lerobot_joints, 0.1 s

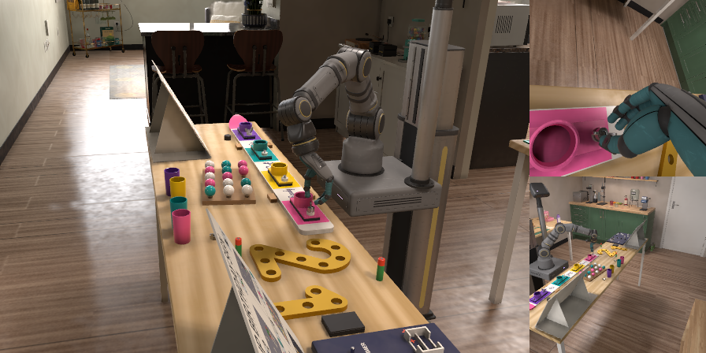R joints -48 32 -7 77 28 72 -100, 360 356 73, 17 -18 -97, -65 71 -25, 18, tips 13 24 104, 18 54 106, 3 55 105. Torso joints 430. Base. Camera 800 1471 589, -25 -90 -36, -96 26 2
{"j1.pos": -48.0, "j2.pos": 32.4, "j3.pos": -7.5, "j4.pos": 77.3, "j5.pos": 28.1, "j6.pos": 72.5, "j7.pos": -100.0, "grip.pos": 22, "thumb_x.pos": 12.7, "thumb_y.pos": 24.3, "thumb_z.pos": 104.5, "index_x.pos": 18.1, "index_y.pos": 54.4, "index_z.pos": 105.5, "middle_x.pos": 3.2, "middle_y.pos": 54.8, "middle_z.pos": 105.0, "t1.pos": 429.5, "forward.pos": 0.0, "left.pos": 0.0, "turn_left.pos": 0.0}

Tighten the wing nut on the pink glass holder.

{"j1.pos": -47.0, "j2.pos": 35.5, "j3.pos": -5.7, "j4.pos": 76.0, "j5.pos": 26.7, "j6.pos": 73.7, "j7.pos": -106.6, "grip.pos": 21, "thumb_x.pos": 12.6, "thumb_y.pos": 24.4, "thumb_z.pos": 104.5, "index_x.pos": 18.1, "index_y.pos": 55.2, "index_z.pos": 105.5, "middle_x.pos": 3.2, "middle_y.pos": 54.9, "middle_z.pos": 104.9, "t1.pos": 429.5, "forward.pos": 0.0, "left.pos": 0.0, "turn_left.pos": 0.0}
